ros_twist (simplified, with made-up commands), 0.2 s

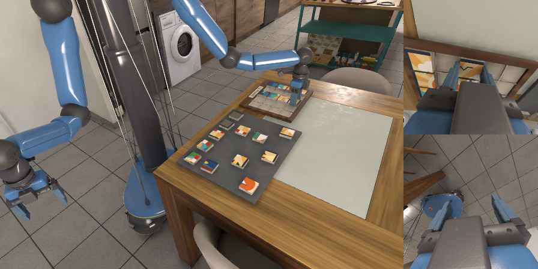R 445 -457 855, 0 0 -100, 0 -100 0, 94. L 380 648 787, 0 0 -100, 41 -91 0, 49. Base. Camera 1068 -208 1452, -69 33 -64, 49 87 -8

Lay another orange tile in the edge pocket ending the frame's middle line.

right_twist: {linear: {x: 0.000, y: 0.000, z: 0.000}, angular: {x: 0.00, y: 0.00, z: 0.00}}
right_gripper: {position: 0.094}
left_twist: {linear: {x: 0.000, y: 0.000, z: 0.000}, angular: {x: 0.00, y: 0.00, z: 0.00}}
left_gripper: {position: 0.066}
cmd_vel: {linear: {x: 0.000, y: 0.000}, angular: {z: 0.00}}
